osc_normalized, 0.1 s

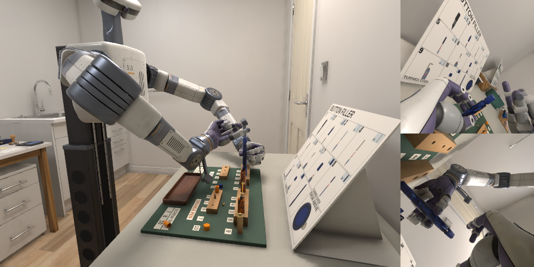R 533 -49 989, 90 28 34, -30 95 0, 66, tips 15 0 126, 18 96 127, 4 65 118, -10 41 66, -22 39 60. L 546 -42 898, -39 -92 0, -92 39 1, 10, tips 15 -34 125, 24 -59 125, 6 -59 125, -10 -43 56, -22 -42 51. Base. Camera 570 -825 1121, -22 96 -18, 97 22 -3

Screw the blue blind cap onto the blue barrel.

[0.000, 0.000, 0.000, 0.000, 0.000, 0.000, -0.99, 0.000, 0.000, 0.000, 0.010, 0.005, -0.001, 0.010, 0.025, 0.002, 0.000, 0.000, 0.000, 0.000, 0.000, 0.000, 0.000, 0.000, 0.000, 0.000, 0.000, 0.000, 1.00, 0.000, 0.000, 0.000, 0.000, 0.000, 0.000, 0.000, 0.000, 0.000, 0.000, 0.000, 0.000, 0.000, 0.000, 0.000, 0.000, 0.000, 0.000]
